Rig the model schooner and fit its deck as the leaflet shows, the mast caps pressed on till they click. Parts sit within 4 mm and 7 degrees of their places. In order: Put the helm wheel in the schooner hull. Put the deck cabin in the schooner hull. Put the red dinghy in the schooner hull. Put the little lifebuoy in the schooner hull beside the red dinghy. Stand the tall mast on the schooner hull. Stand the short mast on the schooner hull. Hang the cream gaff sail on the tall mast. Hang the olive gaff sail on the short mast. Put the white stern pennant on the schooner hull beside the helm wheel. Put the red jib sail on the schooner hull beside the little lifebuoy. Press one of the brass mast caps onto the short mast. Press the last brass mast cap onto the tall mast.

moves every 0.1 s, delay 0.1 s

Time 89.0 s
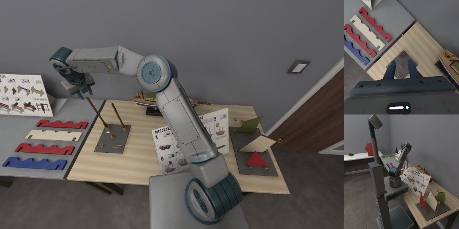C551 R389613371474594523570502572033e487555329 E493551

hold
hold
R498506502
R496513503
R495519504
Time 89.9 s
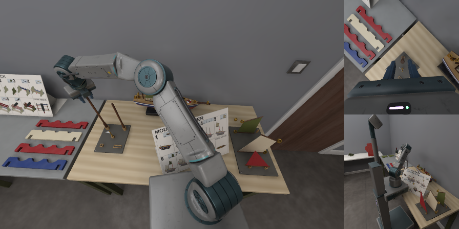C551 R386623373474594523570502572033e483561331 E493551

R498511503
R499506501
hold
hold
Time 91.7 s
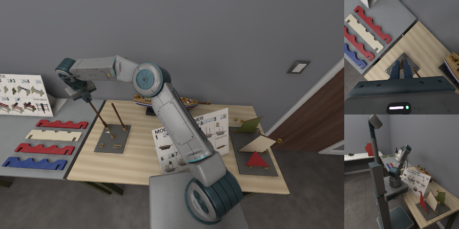C551 R385622374474594523570502571010e483561331 E493551

R500481500
R500489500
R500496500
hold
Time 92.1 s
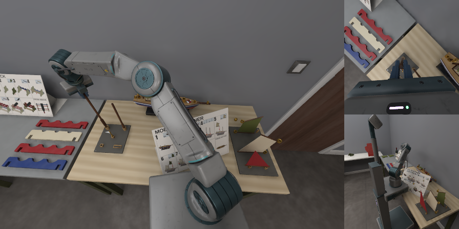C551 R385616374474594523570502571010e482560330 E493551

hold
R505492504
R511483509500501500500
R518472515500503500500
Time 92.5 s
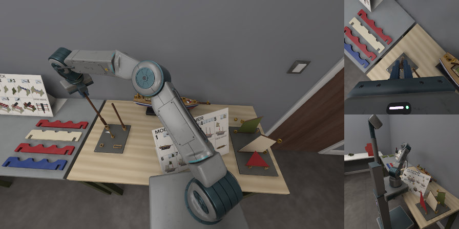C551 R387613376474594523571502571010e484559330 E493551

R522464518500504500500
R525458521500505500500
R527456521500505500500
R529456521500505500500
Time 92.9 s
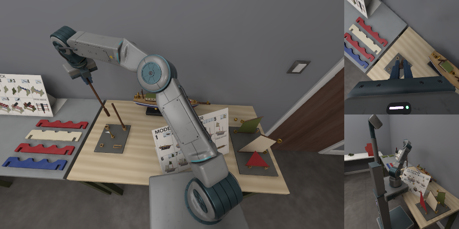C551 R396599383476594525575502567010e487556330 E493551

R529456521500505500500
R530457520500505500500
R531459520500506500500
R537465522500506500500
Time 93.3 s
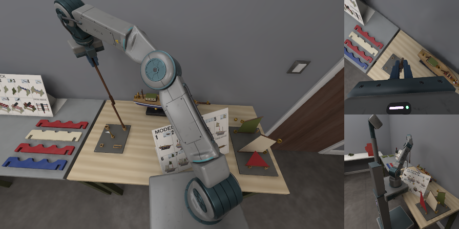C551 R409580392477594526579502561010e491552329 E493551

R542473524500506499500
R547483526500506499500
R549493525500506500500
R552500523500505500500
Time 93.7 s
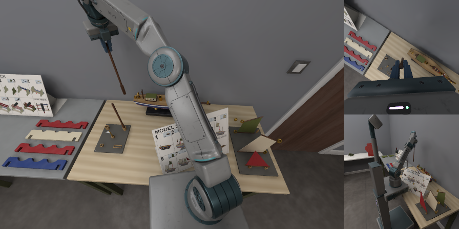C551 R427570402480594528584502554010e496550330 E493551

R553504521500505500500
R552510519500506500500e542485498
R551515517500506500500
R552518514500505500500
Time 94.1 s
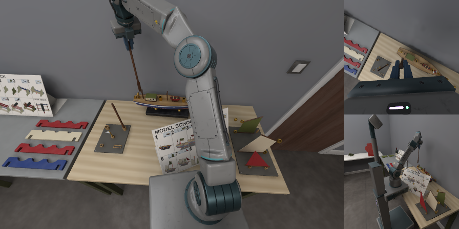C551 R452574412483594530589502546010e518543331 E493551

R551520512500504500500
R548521510500504500500
R542520508500504500500
R529520505
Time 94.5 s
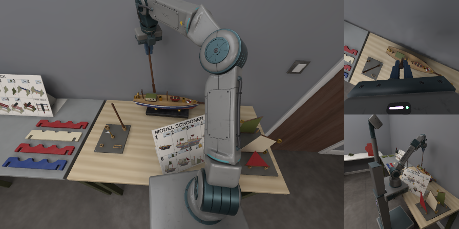C551 R472583416485594532592502540010e533540328 E493551

R516519502
R506514500
R502508500
hold
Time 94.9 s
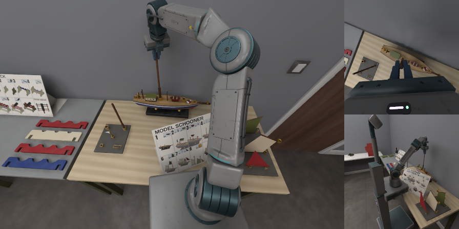C551 R476589417485594532592501540010e537539327 E493551

R500502500
hold
hold
hold
R501503500
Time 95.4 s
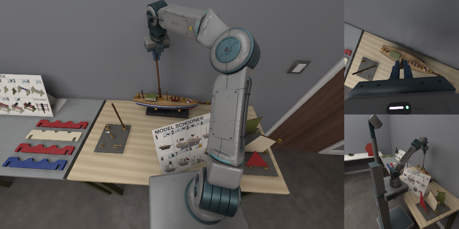C551 R476589417485594532592501540010e537539327 E493551

R502507500499501500500
R502508500
R501506500500500500500
R500508500
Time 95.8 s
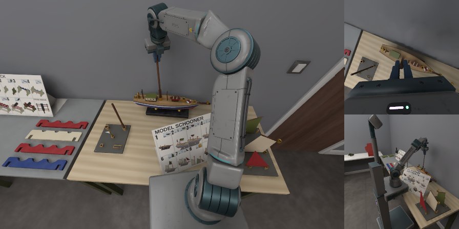C551 R477592417485594531592502539010e537540327 E493551

R500511500
R500513500
R500512500
R500509499
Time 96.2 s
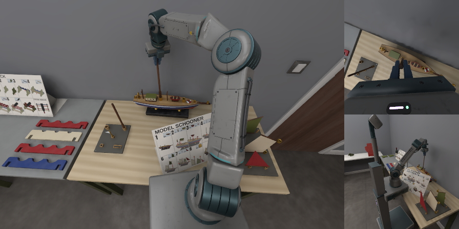C551 R477597417485594531592502539010e538540328 E493551

R500506500
hold
hold
hold
R501500499500500500513
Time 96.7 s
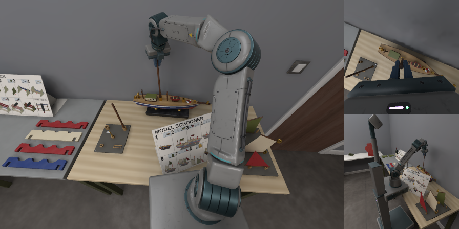C551 R477599417485594531592502539010e538541328 E493551

hold
hold
hold
hold
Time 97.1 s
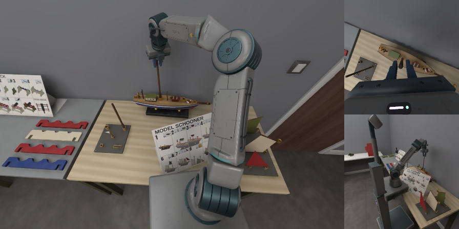C551 R477599417485594532592501539023e538540328 E493551

hold
hold
hold
hold
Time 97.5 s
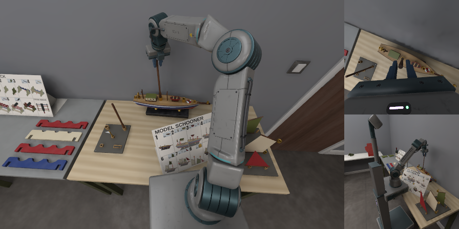C551 R477599417485594531592501539023e538540328 E493551

hold
R501491497
R502481494
R499470489500499500500
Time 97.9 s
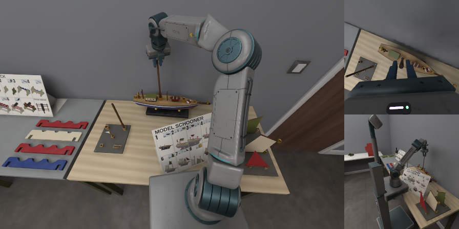C551 R477596416485594531592502539023e538539326 E493551

R494465486500498500500
R480467484500497500500
R466473481500495500510
R456484477500494500500
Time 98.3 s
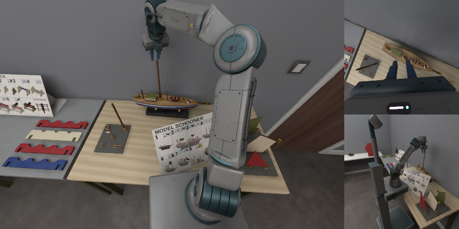C551 R471583410484594531590502543023e534536323 E493551

R453493474500493500500
R453502471500493500500
R454508470500493500500
R456515469500492500500
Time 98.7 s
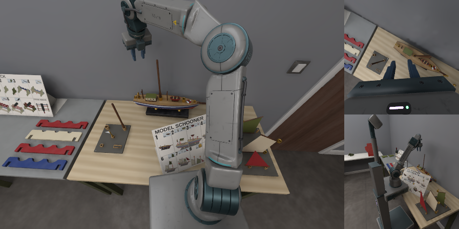C551 R454581400481594529586501550033e528535322 E493551

R459521469500492500500
R463528470500493500500
R467533471500493501500
R471539473500492501500
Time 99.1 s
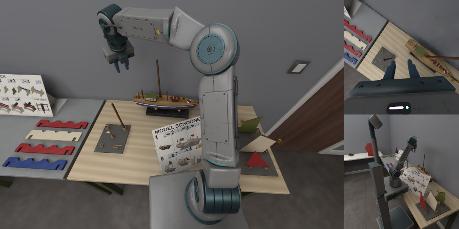C551 R434591385478594527580501561033e521536322 E493551

R475542475500492500500
R478545477500493500500
R481546479500494500500
R485540482500495500500
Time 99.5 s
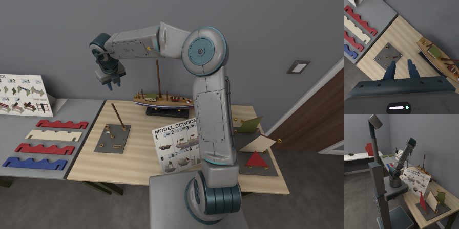C551 R424610375475594525573501569033e516539325 E493551

R488533485
R491521490500498501500
R495513494
R498506497
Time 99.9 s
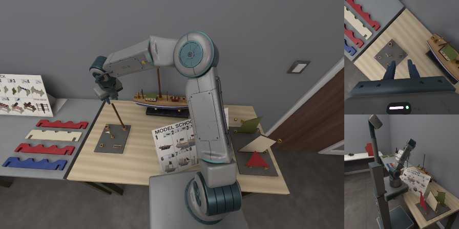C551 R419622370474594524570501572033e513541327 E493551

R499503498
hold
hold
hold
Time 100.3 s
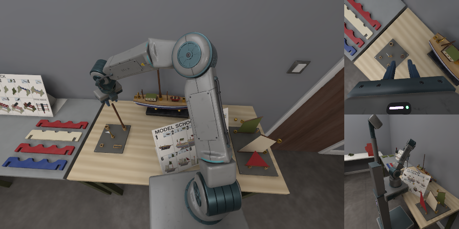C551 R418623369474594524570501572033e512541327 E493551

hold
R499507502
R497514504
R496519505
R496521505
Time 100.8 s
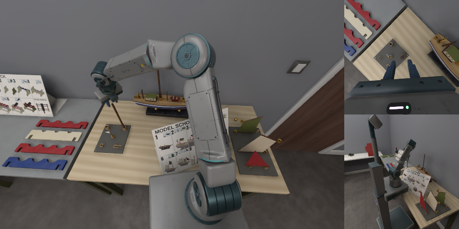C551 R417627370474594524570501572033e510544329 E493551

R496520505
R496519505
R496515504
R497511503
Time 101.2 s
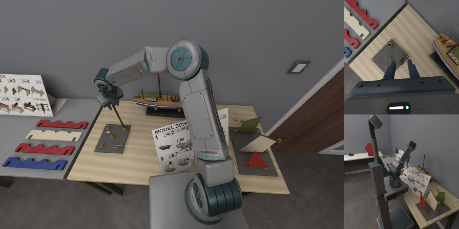C551 R416636372474594524570501572033e507548332 E493551

R499505501500501500500
R500501501
R500499500
R500500500500500500485
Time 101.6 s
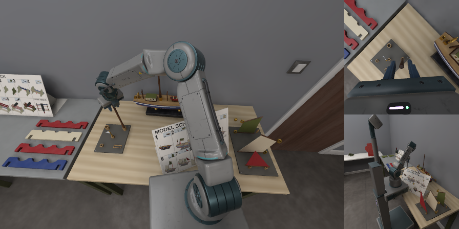C551 R415638373474594524570501571033e506549333 E493551

hold
hold
hold
R500500500500500500482
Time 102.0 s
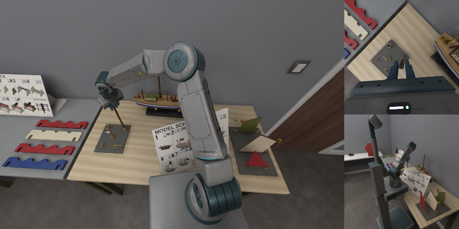C551 R415638373474594524570501571018e506549333 E493551

hold
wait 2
R501499500
R501495500
R500490500
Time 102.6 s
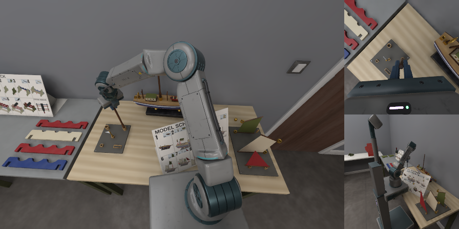C551 R415638373474594524570501571010e507548333 E493551

R500484500
R500480500
R500479500
R500481500
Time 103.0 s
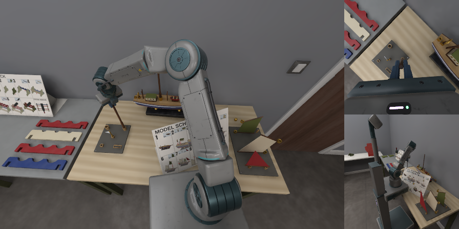C551 R415632373474594524570501571010e508547331 E493551

R500488500
hold
hold
hold
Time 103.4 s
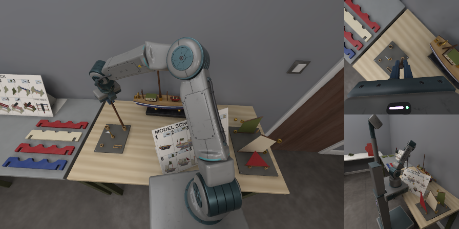C551 R415626373474594524570501571010e509545330 E493551

R508495502500501500500
R516488505500503500500
R527480507500505500500
R535474509500507500500
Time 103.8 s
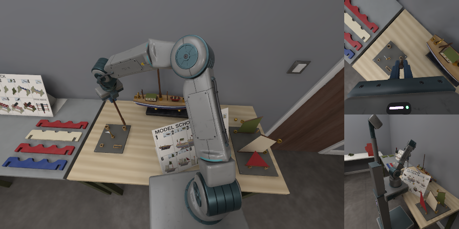C551 R421622374475594525573501568010e514542328 E493551

R540470510500509500500
R543468509500509500500
R544468507499510499500
R544468507499510499500
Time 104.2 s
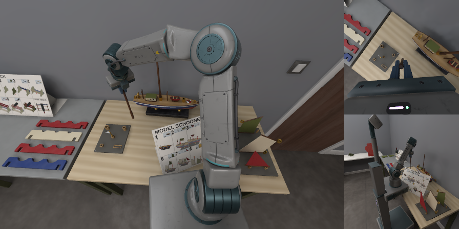C551 R439609378479594528582501558010e525533319 E493551

R545469507500510500500
R546472509500511500500
R548477512500511500500
R549484517500511499500e520494485
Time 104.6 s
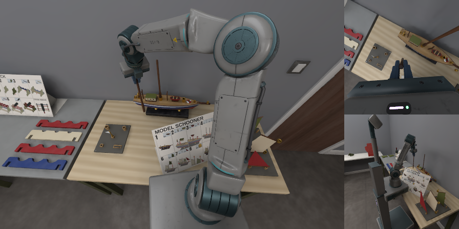C551 R456598381483594530589501546010e532527310 E493551

R550491521500511499500e520498493
R550496524500511500500
R549499525500511500500
R548500526500511500500
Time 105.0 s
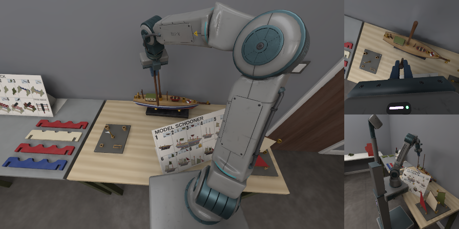C551 R477595390488594533595501531010e540526305 E493551

R547500528500510499500
R547501530500510499500
R547500530500510500500
R546500528500509500500
